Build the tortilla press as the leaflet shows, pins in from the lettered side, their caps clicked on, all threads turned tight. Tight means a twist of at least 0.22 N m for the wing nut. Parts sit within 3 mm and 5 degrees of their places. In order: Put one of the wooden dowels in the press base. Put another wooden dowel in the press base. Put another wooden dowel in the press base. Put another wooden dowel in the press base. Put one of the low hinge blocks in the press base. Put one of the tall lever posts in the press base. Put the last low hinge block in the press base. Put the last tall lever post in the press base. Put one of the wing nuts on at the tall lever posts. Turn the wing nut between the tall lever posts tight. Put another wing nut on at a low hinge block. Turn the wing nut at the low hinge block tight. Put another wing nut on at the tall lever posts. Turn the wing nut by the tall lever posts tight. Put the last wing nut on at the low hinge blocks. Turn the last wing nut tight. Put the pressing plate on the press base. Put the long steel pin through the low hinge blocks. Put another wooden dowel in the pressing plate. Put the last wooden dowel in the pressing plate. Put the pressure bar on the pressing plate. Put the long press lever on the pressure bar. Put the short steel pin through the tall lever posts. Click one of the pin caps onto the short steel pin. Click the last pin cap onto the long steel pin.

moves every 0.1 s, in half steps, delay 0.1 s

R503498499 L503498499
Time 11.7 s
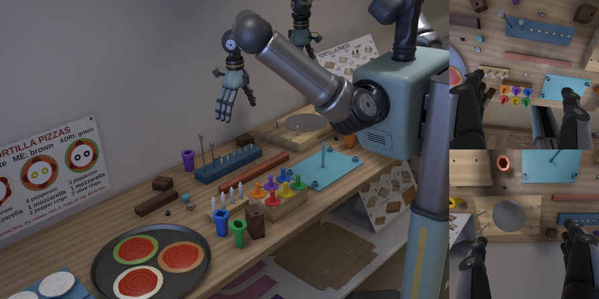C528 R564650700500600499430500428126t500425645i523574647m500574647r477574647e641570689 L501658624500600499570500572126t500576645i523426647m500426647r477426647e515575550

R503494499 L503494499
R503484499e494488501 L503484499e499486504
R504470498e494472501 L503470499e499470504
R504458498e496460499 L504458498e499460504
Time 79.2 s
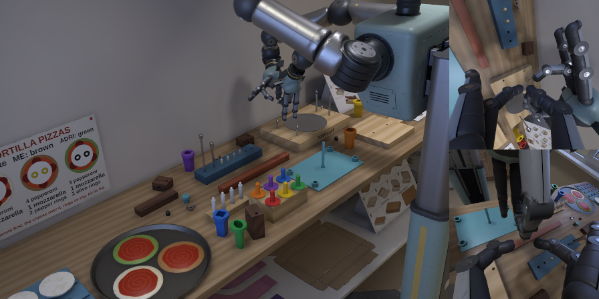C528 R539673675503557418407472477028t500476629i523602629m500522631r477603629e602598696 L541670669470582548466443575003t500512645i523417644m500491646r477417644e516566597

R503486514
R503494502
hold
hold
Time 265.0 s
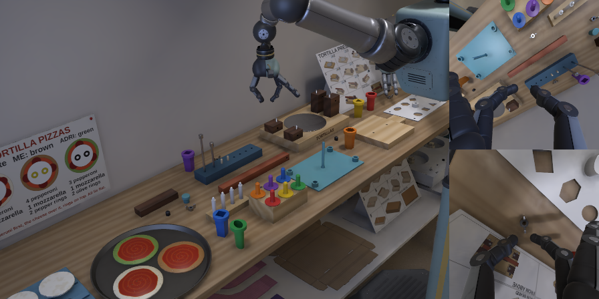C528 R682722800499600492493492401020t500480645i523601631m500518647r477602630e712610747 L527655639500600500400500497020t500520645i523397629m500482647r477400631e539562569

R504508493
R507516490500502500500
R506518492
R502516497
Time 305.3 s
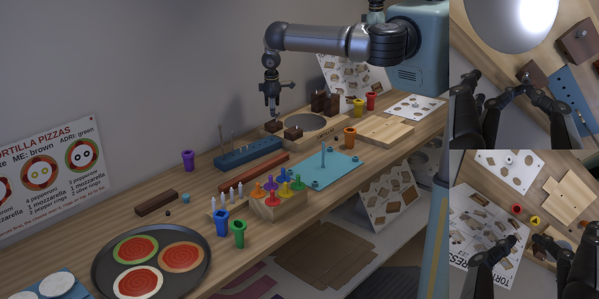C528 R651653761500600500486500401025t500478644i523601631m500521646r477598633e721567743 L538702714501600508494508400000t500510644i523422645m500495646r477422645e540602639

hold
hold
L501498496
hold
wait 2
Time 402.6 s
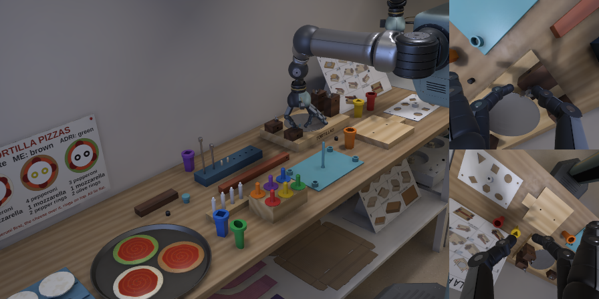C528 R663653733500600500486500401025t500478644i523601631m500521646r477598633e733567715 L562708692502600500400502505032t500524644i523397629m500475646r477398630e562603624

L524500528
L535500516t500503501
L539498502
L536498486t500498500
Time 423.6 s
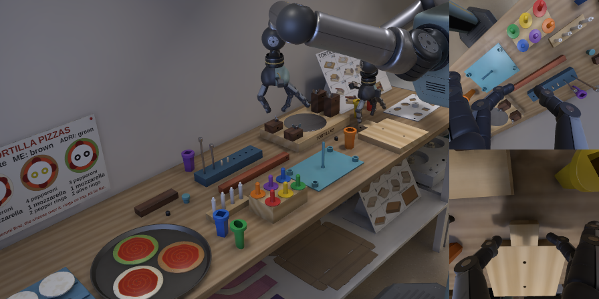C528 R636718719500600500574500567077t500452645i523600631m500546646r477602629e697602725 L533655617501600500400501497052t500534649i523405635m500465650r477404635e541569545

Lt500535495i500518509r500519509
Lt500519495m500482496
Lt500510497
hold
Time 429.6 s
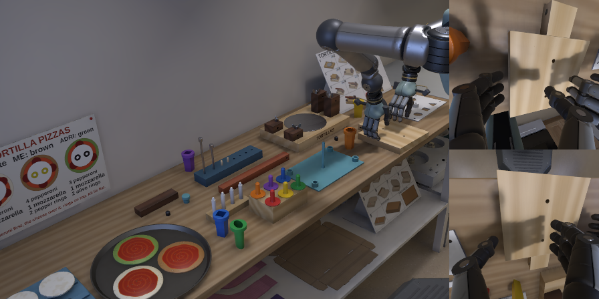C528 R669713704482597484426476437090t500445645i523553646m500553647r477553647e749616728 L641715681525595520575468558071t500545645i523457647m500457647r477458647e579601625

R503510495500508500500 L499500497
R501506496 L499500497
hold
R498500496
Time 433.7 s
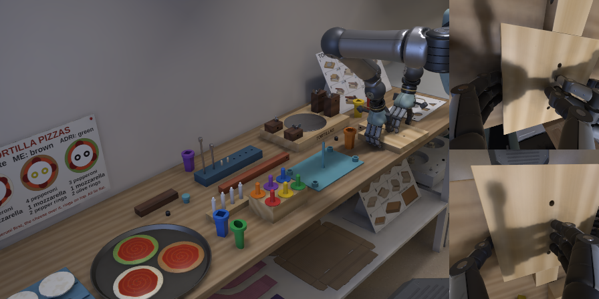C528 R667724702481597485423476440094t500440644i523553646m500552647r477553647e746622727 L645724684525595520574468559073t500544645i523454646m500454646r477454646e584608629

Rt500508501 Lm500504500r500504500
Rt500509501 L508498503501500498500i500505500m500505500r500505500
Rt500510501m500502500
Rt500511501 Li500506500m500506500r500506500
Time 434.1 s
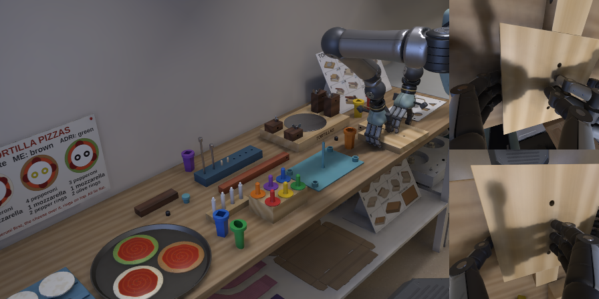C528 R667724702481597485423476440093t500441644i523553646m500552647r477553647e746622727 L645724684525595519574469559072t500544645i523454646m500454646r477454646e584608629

R493498493t500512501 L509498504
R490496491t500513501m500502499 L513496506m500507500r500507500
R488492489 L514492507i500507500
R486488488t500514501m500503499 L516488508t500502499m500508500r500508500
R486484488499500502500t500516501 L516484508i500508500r500509500
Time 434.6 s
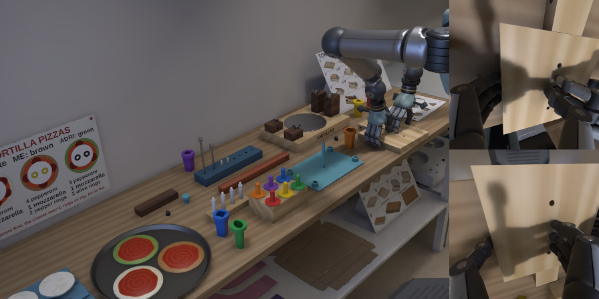C528 R667724702481597486423476440092t500440644i523553646m500550647r477553647e746622727 L645724684524595519574469559071t500543645i523454646m500454646r477454646e585608630

R487480487t500517501m500506499 L515480506i500509500m500509500
R487480487t500519501 L515480506t500504500i500510500m500510500r500510500
R487484487t500520501m500507499 L515482506t500505500m500511500r500511500
R487488487t500521501m500508499 Li500511500
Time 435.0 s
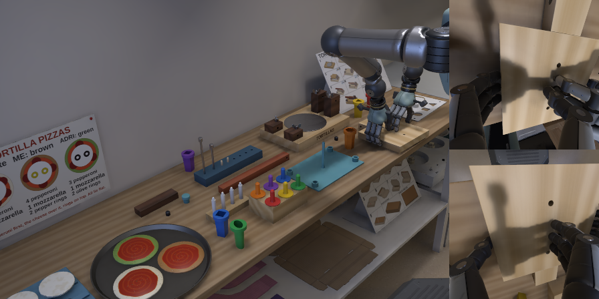C528 R667722702481597486423476441092t500440644i523553646m500550647r477553647e746622728 L645722684524595519574469559071t500542644i523454647m500454647r477454647e584606629

Rt500522501 Lt500506500m500512500r500512500
R486492488t500523501m500508499 Li500512500m500512500r500512500
Rt500524501m500508499 Lm500512500r500513500
Rt500525501m500509499 Lt500506500i500512499m500512499
Rt500525500 Lm500513499r500513499
R486488485t500526500 L517486507t500505501i500512499
R485466487t500526500 L516466508i500512499m500513499r500513499
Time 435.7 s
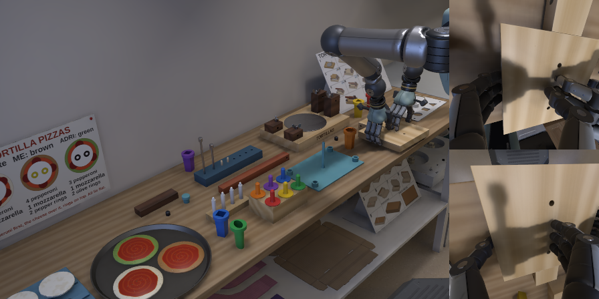C528 R667722702482597486423477441094t500441644i523553646m500553647r477553647e746621728 L645722684524595519574469559072t500545645i523456647m500456647r477455647e584606629

R486444488t500527500 L516442508i500512499r500513499
R486426488e497466508 L516424508m500513499
R487420487t500527499m500507498e494460508 L517418507i500512499r500514499
R486416485t500527499e496464507 L517416507i500513499m500513499
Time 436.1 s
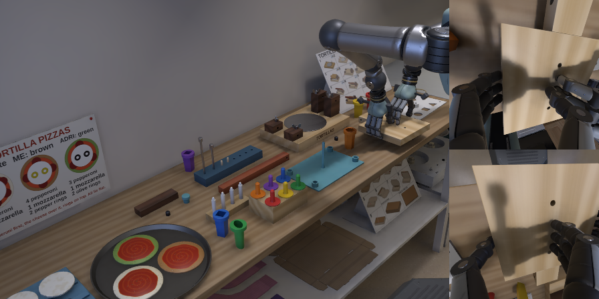C528 R667709702482597486423477441093t500443645i523553646m500554647r477553647e748615729 L645709684524595519574469559073t500546646i523456647m500456647r477456647e582597627

R486416485t500527499m500506498 L517416507m500514499
R485416487t500527499 L518416510t500502500
R485416487t500528499m500505499 L518416510t500501499
R485416487 L518416510r500515498
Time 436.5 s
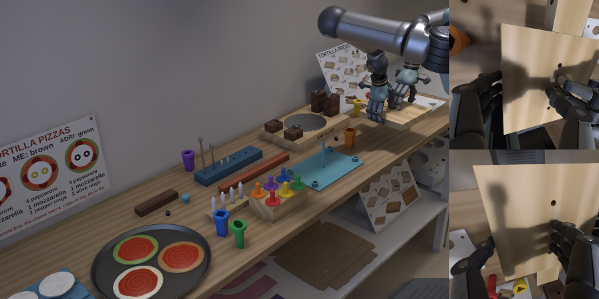C528 R667695702482597486423477441092t500443645i523553646m500554646r477553647e750608729 L644694684524595519574469559073t500546646i523456647m500456647r477456647e580586624

R486418485t500528498e492454504 L519418508t500501499m500514498e506450492
R486424485t500529498e491442503 L517422507i500513498e507452490
R486434485e492440502 L517432507i500514498m500515498
R486458485t500529498m500504499 L519456508r500515499
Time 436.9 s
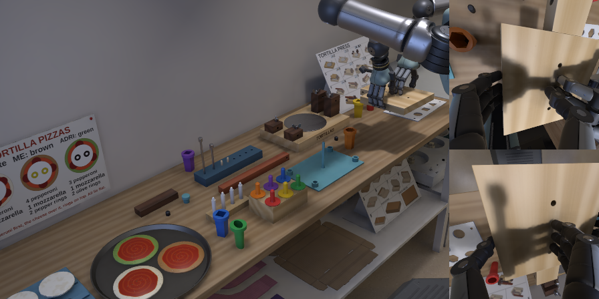C528 R667678702482597486423477441093t500444645i523553646m500555646r477553647e750597729 L644678684524595519574470560071t500545645i523457646m500456646r477456646e580577621

R485480487 L518478510
Rt500529498m500503500 Lt500501500r500515499
Rm500503500
Rt500530498m500502500 Lm500515499r500516499
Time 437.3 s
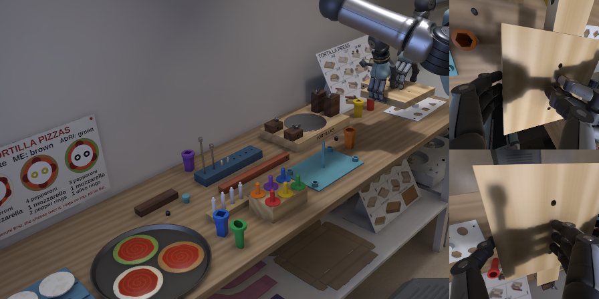C528 R667677702482597486423477440093t500444645i523553646m500555646r477553647e750596729 L644677684524595518574470560071t500545645i523457646m500457646r477456646e581576621

hold
B502500500
R486492485m500501499 Li500514499 B508502500
B517505500
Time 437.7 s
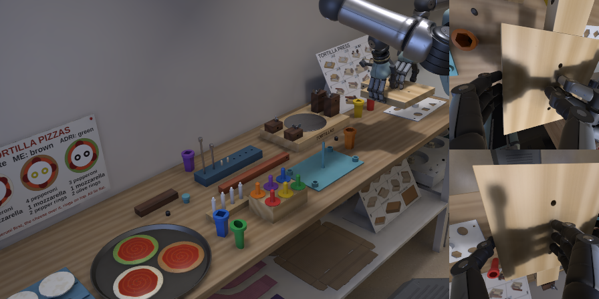C528 R667677702482597486423477440093t500444645i523553646m500555647r477553647e749595730 L644676684523595519574470560071t500545645i523457646m500456646r477456646e580576622

Rm500501500 B527509500
Lt500501501 B535511500
Rm500501500 Lr500517499 B541513500
Lm500516499 B546515500
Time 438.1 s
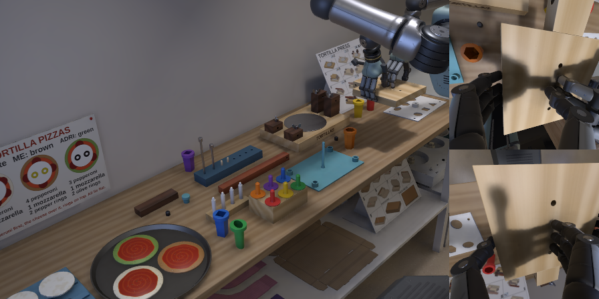C528 R656677709482597486423477440092t500444645i523553646m500554647r477553647e736595738 L633677691523595518575470560071t500545645i523457646m500456646r477456646e567576629

Rt500531498 B549516500
Lt500499500 B551517500
B551517501
Rm500501500 B549516501
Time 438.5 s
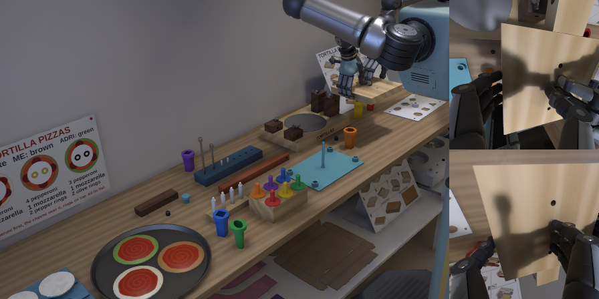C528 R636677721482597486423477440092t500444645i523553646m500553646r477553647e716595749 L613677703523595518575470560071t500545645i523457646m500456646r477456647e547576641

Lr500518499 B546514501
Li500515500 B541513500
Rt500531499 B535511500
Lm500517499 B528509500
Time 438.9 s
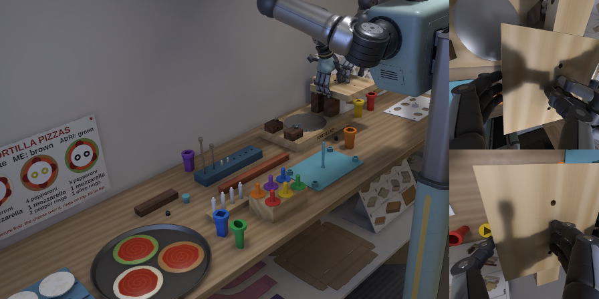C528 R618677731482597486423477440092t500444645i523553646m500554647r477553647e700595759 L595677713524595518574470560071t500545645i523456647m500456647r477456647e530576650

Rt500532499 Lt500500499i500515499 B519506500
Rm500499500 Lr500518498 B510503500
hold
Li500515498
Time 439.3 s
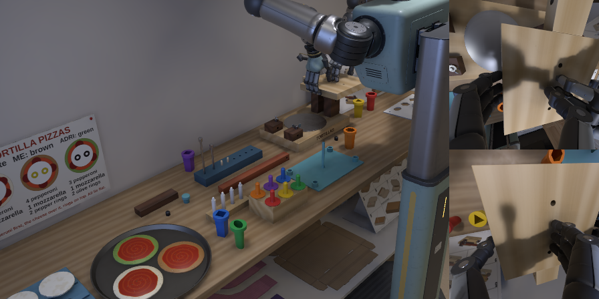C528 R611677735482597486423477440093t500443645i523553646m500554647r477553647e695595762 L589677717524595518574470560070t500544645i523457647m500457647r477457647e526575653

hold
hold
Rt500533498 Lm500516498
hold
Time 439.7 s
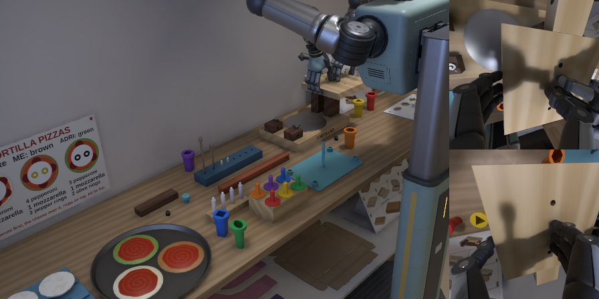C528 R613676735482597486423477440092t500443645i523553646m500553647r477553647e695595762 L590676716523596518575471560070t500545644i523457647m500457647r477457647e526576653

hold
hold
hold
R486472485e488484499 L515468506505500496500i500514498
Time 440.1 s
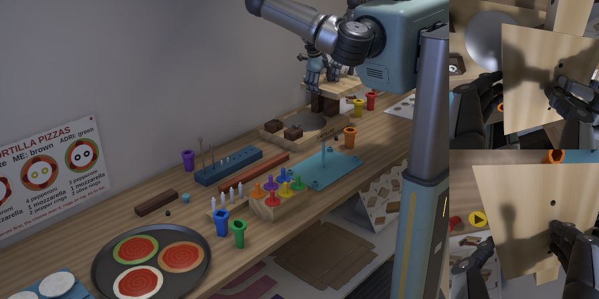C528 R612677735482597486423477440092t500443645i523553646m500553647r477553647e695595762 L589677716523596518574470560070t500545644i523457647m500457647r477457647e526576653

R478452485498494503500e487462501 L511450502505496496500
R469454489499482504500t500534498e471462500 L506450494506484494500
R459466489499472504500e462468503 L503464488506474494500m500516498
R452476489498466503500t500533497e452466504 L501474488505470496500r500517498
